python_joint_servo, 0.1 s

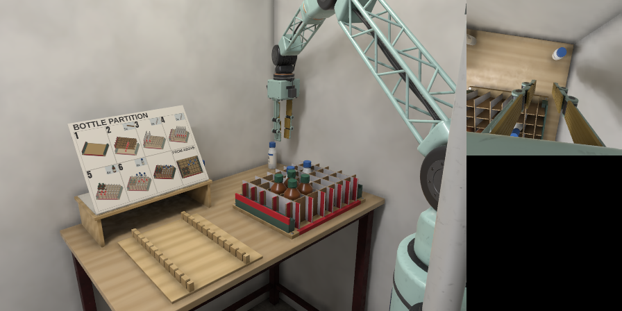R joints 23 49 72 1 59 -24, 900 -373 199, 1 1 -100, 0 -100 -1, 48. Torso joints 147. Camera -199 757 620, 75 -58 -31, -62 -78 -4
arm.servo_j([0.409, 0.850, 1.260, 0.015, 1.024, -0.418])
arm.gripper.move(0.048)
torso.move(0.147)

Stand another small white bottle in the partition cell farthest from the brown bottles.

arm.servo_j([0.407, 0.930, 1.086, 0.015, 1.083, -0.415])
